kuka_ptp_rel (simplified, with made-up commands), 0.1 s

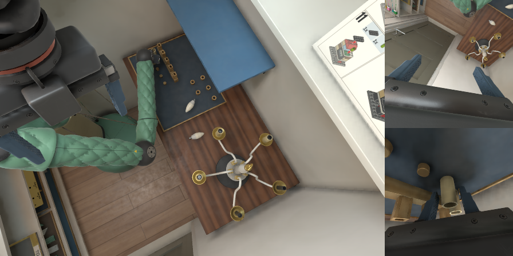R joints 38 5 -87 97 31 -64 13, 471 343 48, 11 48 -87, -97 23 0, 44. L joints 124 1 -71 90 126 -89 43, 463 -315 933, -6 -28 -96, 83 51 -20, 110. Torso joints 916. Base. Camera 601 -400 1215, 5 24 -97, 99 -11 2

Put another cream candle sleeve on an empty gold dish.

R: GRIP(23.8)
